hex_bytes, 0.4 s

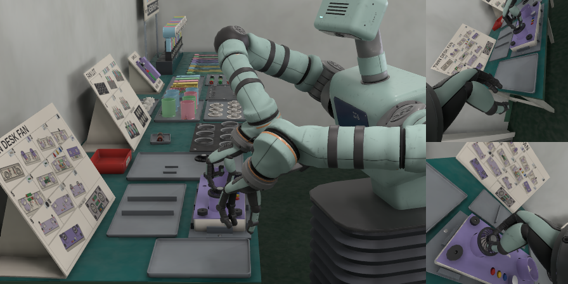R 9 524 1356, -2 100 0, -98 -1 22, 9, tips 12 24 104, 13 53 105, 6 38 53. L 46 480 1048, 0 100 0, 74 0 -67, 31, tips 13 -18 104, 20 -61 106, 5 -62 105. Base. Camera 618, 0 29 96, 100 1 0

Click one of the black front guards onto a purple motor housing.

7F9803840800800800FFF8008008008008008008008008008048027FE8008008009CB800800800800800800800800800800800800
